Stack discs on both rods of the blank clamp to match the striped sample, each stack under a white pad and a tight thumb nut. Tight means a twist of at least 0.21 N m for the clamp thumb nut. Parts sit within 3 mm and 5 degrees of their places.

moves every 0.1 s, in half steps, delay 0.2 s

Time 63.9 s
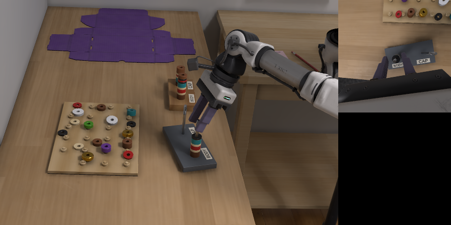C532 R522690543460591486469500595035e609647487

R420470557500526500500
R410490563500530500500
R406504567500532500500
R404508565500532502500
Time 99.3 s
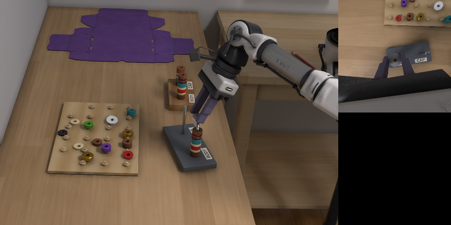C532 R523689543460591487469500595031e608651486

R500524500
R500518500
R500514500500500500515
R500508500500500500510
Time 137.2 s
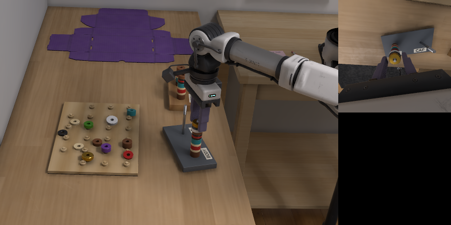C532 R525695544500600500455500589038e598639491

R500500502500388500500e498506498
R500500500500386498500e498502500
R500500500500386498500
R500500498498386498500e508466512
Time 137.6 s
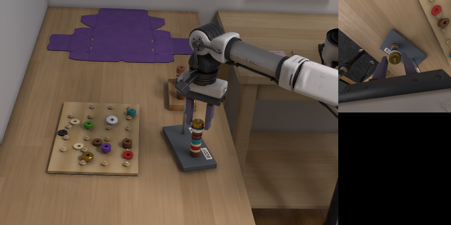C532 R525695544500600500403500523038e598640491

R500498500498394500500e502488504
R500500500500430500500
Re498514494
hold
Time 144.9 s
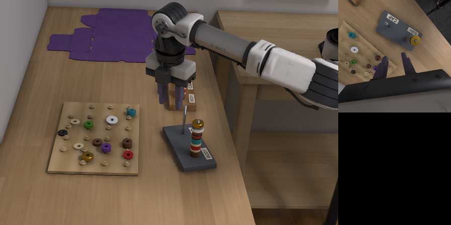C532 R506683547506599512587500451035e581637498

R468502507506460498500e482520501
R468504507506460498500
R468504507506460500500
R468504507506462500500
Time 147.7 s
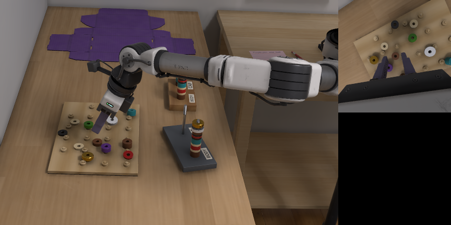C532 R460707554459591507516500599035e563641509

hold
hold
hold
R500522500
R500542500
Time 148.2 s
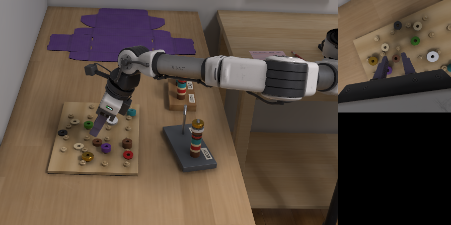C532 R459708554458591505512500599035e563641509

R500552500
R498542500
R500524500
hold
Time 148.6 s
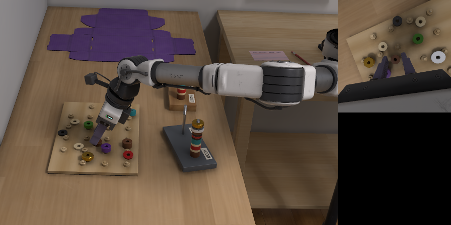C532 R459716553458591505512500599035e562644509

hold
R500500500500500500483
hold
hold
hold
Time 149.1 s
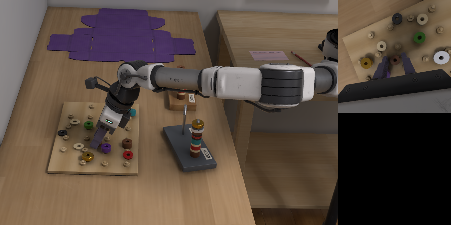C532 R459718554458591505512500599035e561645509

hold
hold
R500498498
R500482498
R500464500
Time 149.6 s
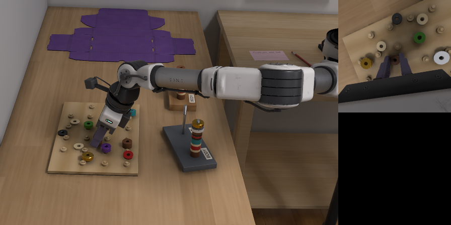C532 R459718554458591505512500599025e561645509

R500454500
R500458500
R498474500
hold
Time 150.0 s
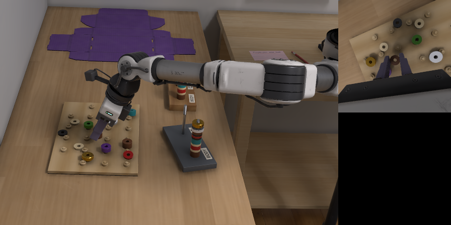C532 R459710553458591505512500599025e563642509

hold
hold
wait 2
R510484502500498500500e506500494
R520466505500494500500e514498488
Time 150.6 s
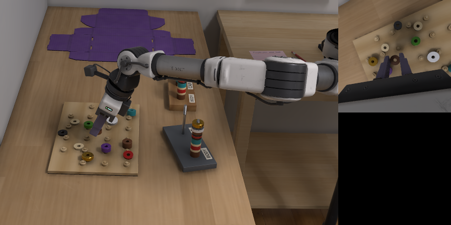C532 R459709554458591505512500599025e562641509

R538444507500490500500e525496481
R554432510500486500500e533492477
R572432515500484500500e537496473
R583444519500480498500e537502473
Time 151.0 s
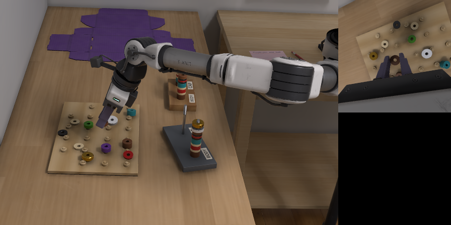C532 R466699555457590503506500600025e567640506

R591462521500478498500e537502473
R597476521500476498500e537494479
R601488522500476498500e533504479
R603496522500474498500e531504481
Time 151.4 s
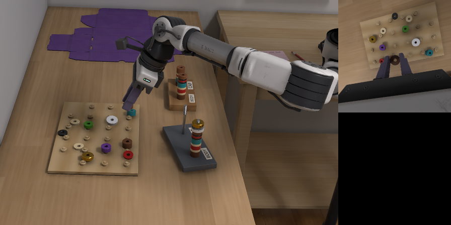C532 R481691559457590497494500600025e573640502

R601502522500474498500e528492489
R595504521500476498500e522496491
R577504519500482498500e508516490
R554502514500488498500e500518492
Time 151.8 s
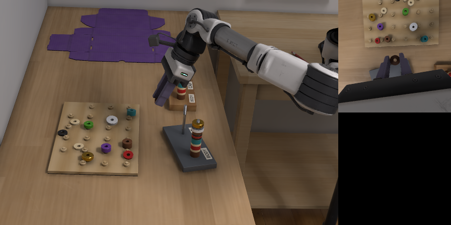C532 R503690564459590489475500597025e581639497

R528502507
R512502502500496500500
hold
hold
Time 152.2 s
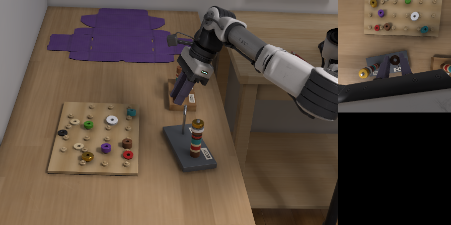C532 R510690565460591487469500595025e581642496

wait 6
R512502504
R524506507
R528508509
R524510507
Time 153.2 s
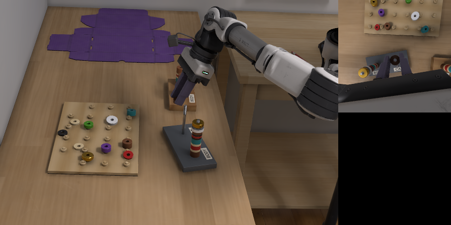C532 R511691566460591487469500595025e582642496

R514514506
R506518502
R500524502
R500534500
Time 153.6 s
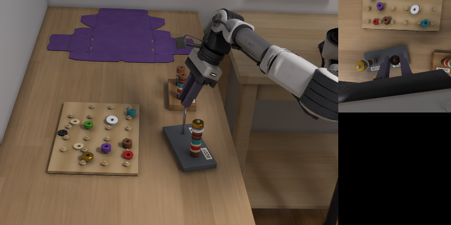C532 R516693567459590487469500595025e583642496

R500554500
R500574500
R500586502
R500584502
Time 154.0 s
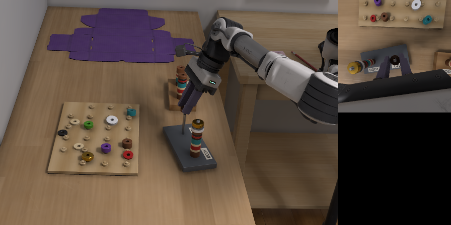C532 R516702567460591487469500595025e581646495

R502560500
R502530500502500500514
R500508500500500500510
R500502500
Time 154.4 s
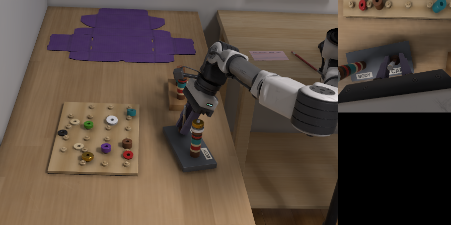C532 R515715567460591487468500595025e579651495

hold
hold
hold
hold
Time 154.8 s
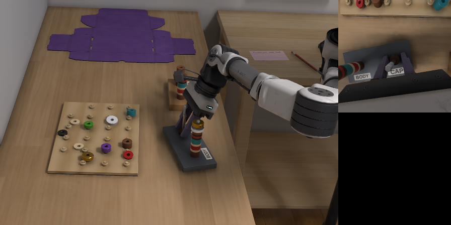C532 R516716567460590486469500595035e579652495

hold
R500482500
R500458498
R498426498
R498404500
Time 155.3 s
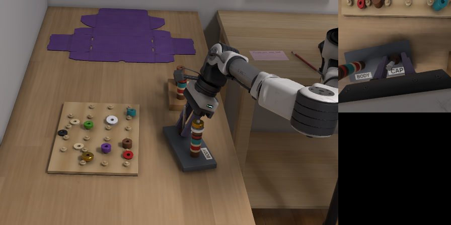C532 R516713567460591487468500595035e579650495

R498392500
R494392498
R476402497500502500500
R452418496500504500500
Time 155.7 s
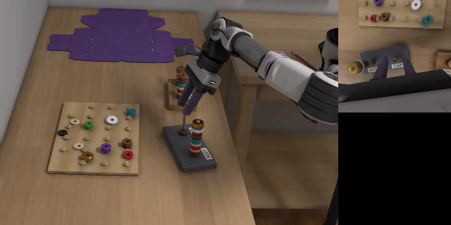C532 R516695567460591487469500595035e582643495

R422452497500508500500
R400484496500510500500
R390504496500510500500
R388508496500510502500
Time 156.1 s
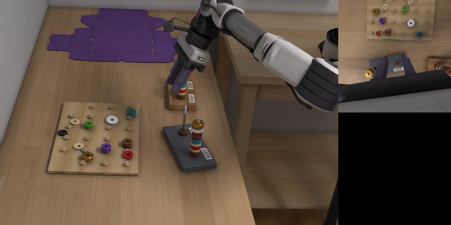C532 R505681567459591489472500596035e580638498

R388510494500510502500
R388516494500510502500
R390526494500510502500
R392534496498510502500
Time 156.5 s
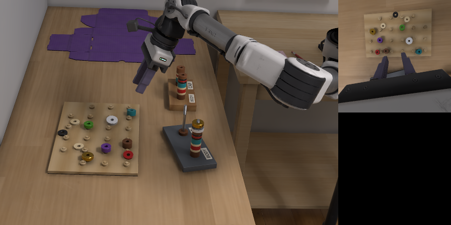C532 R483682565459591492479499598035e569641504

R396542496498510502500
R398550496500510502500
R402556495500510502500
R406562497500508502500
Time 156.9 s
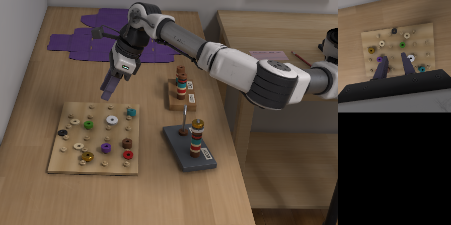C532 R462689564459591494486500599035e558646512

R410566497498508502500
R414566497498508502500
R430554498500508502500
R452540498
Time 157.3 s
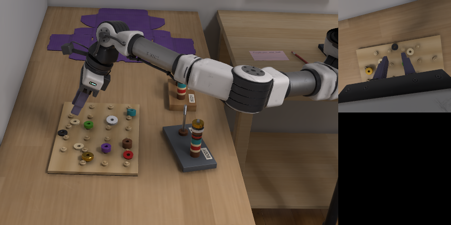C532 R441702563458591497492500600035e545657523

R476520497
hold
R498500500
hold
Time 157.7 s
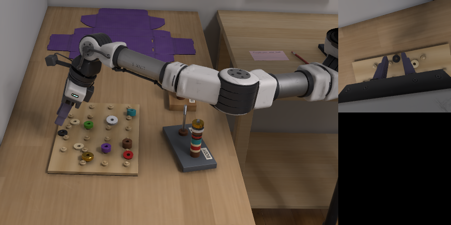C532 R435708563458591498494500600035e542660527

hold
R502514500
R502526500
R502540500
R502542502
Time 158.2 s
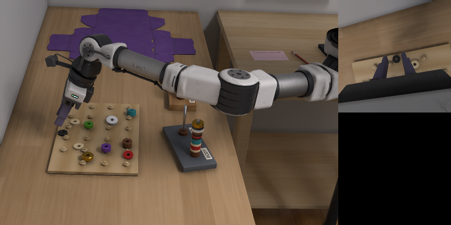C532 R435709563458591498494500600035e542661527

R502538500
R500526500
R500514500
R500506500
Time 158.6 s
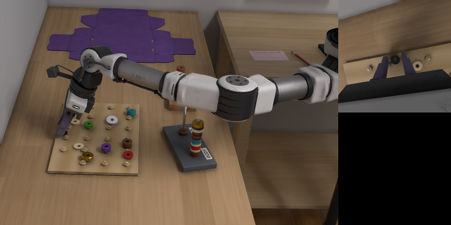C532 R435717563458591498494500600035e542665527

hold
R500500500500500500484
hold
hold
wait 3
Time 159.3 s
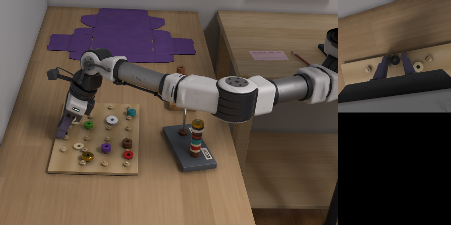C532 R435718563458590498494500600031e542665526

R500498500
R500482500
R500464500
R500454500
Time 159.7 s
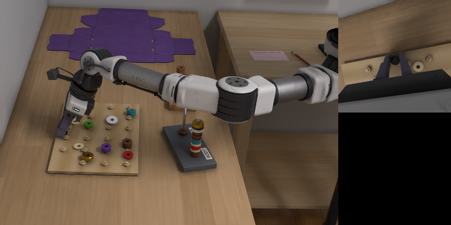C532 R435717563458591498494500600025e542665526

R500458500
R500474498
hold
hold
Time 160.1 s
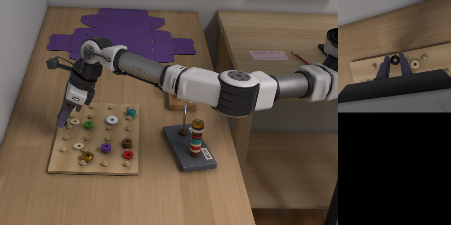C532 R435709563458590498494500600025e542661527

hold
R518488501
R540476501500496500500
R568458500500494500500
R586450503500492498500e544472448
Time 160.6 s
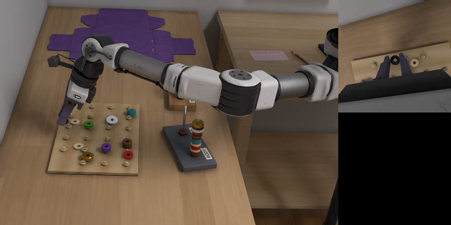C532 R437708563457590498494500600025e543660526

R598446503500490498500e550468446
R604450504500490498500e554460450
R606456502500490498500e556462452
R610464502500488498500
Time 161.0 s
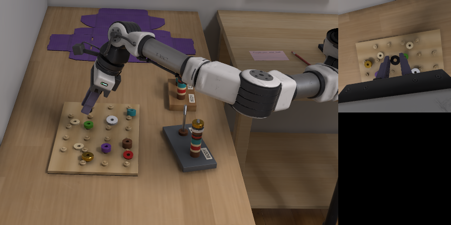C532 R457697564457590494487500599025e554652513

R612472502500488498500
R614482502500488498500
R616490502500488498500
R616498504500488498500
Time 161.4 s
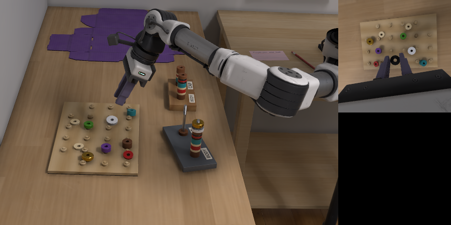C532 R479691564458590491479500598025e566646505

R614500504500488498500
R610502504500490498500
R590502501500492498500
R564502500500494498500
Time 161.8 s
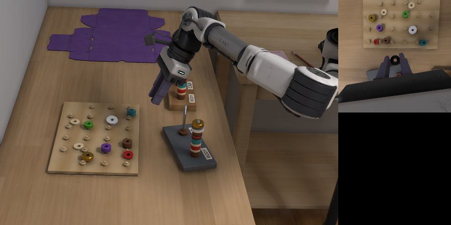C532 R499691565458590488472500596025e574643500

R534502501
hold
hold
hold
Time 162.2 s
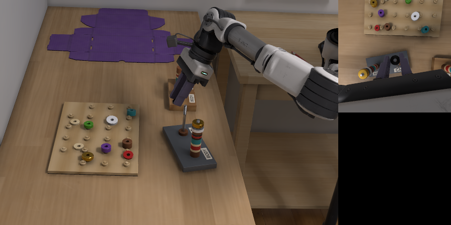C532 R510691565460590487469500595025e581641497

R512502504
R524504507
R530506509
R526508507
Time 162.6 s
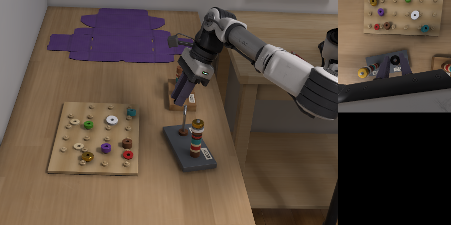C532 R512691566460590487469500595025e582641496

R516512505
R506516502
R500524502
R500534500
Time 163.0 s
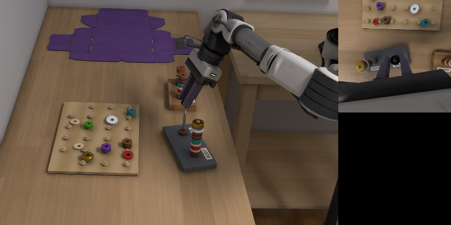C532 R516693567460590487469500595025e583641496

R500552500
R500568500
R500576502
R500572502
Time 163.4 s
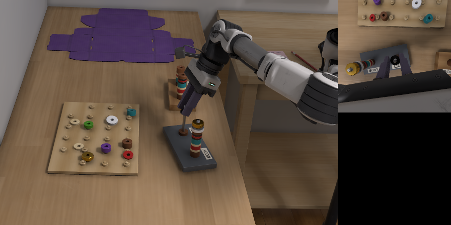C532 R516701567460591486469501595025e582644495

R500550500
R500528500500500500515
R500510500500500500510
hold
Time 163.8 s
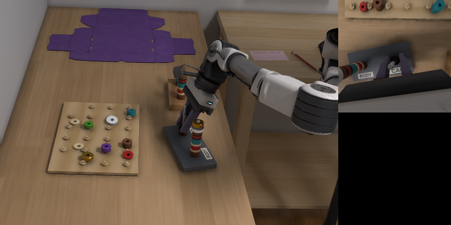C532 R515714567460590486469501595025e579650495

hold
hold
hold
hold
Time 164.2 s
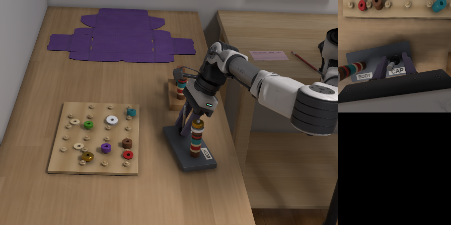C532 R515715567460590486469501595035e579651495

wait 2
R500478500
R500452500
R500418498
R500398498
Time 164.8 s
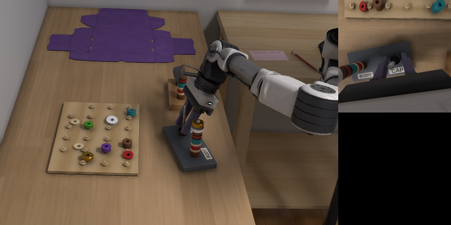C532 R515710567460591486469501595035e580648495

R496388498
R492390504500496502500
R473414515498484504500e469462533
R453442528494472508500e428478550
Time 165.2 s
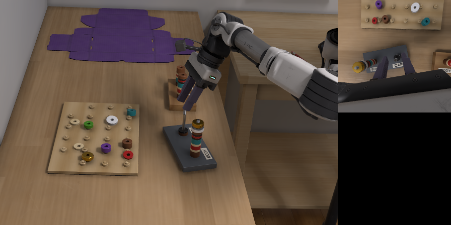C532 R515689567459590486468500595035e583639497

R439476538492464508500e408480567
R437494540492462510500e413474575
R437504538490460510500
R439510538490462510500
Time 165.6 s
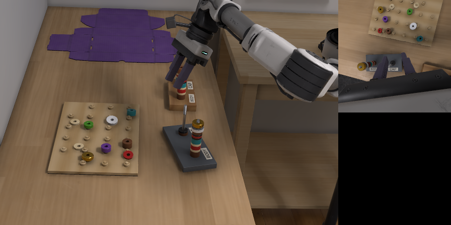C532 R506682573459588475451502587035e572636504

R439520540490462508500
R441530540490462508500
R441544538488462508500
R443560538488462506500
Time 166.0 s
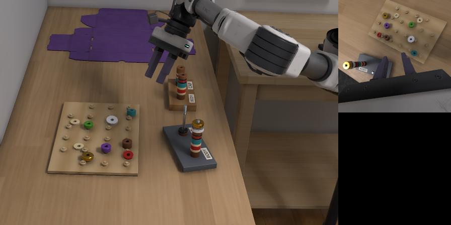C532 R494684581463584459430504571035e557631521

R449580534490466506500
R457592531492472504500e447544576
R471582519494482502500
R484560511496490502500
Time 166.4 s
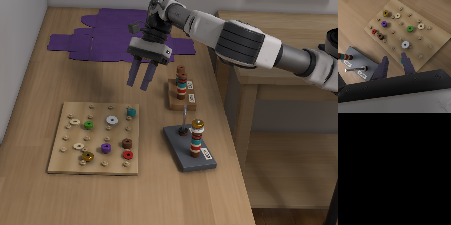C532 R482699588474578444413506549035e540638543

R494534504
hold
R500502500
hold
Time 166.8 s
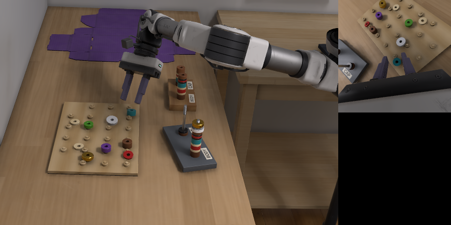C532 R480707590476577441411506545035e537642548

hold
R502522500
R504544500500498498500
R504552500
R502542500500500498500
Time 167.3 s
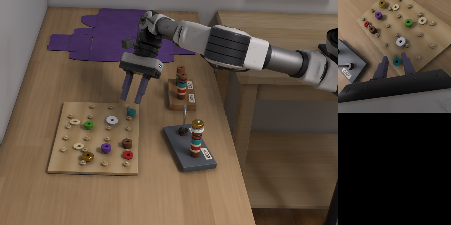C532 R480708590475577441411506545035e537643548

R502524500
hold
hold
R500500500502500500483
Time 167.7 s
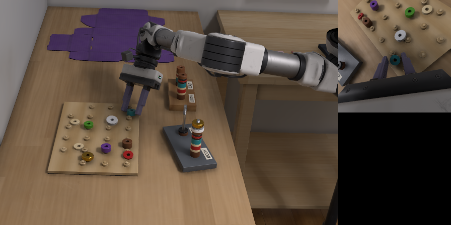C532 R480717590477577441411507544035e535647548

hold
R500500500500500500500
hold
hold
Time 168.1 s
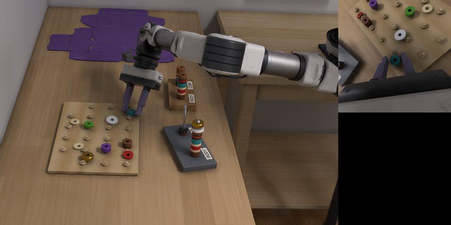C532 R480717590477578442411506545035e535647548

hold
hold
hold
hold
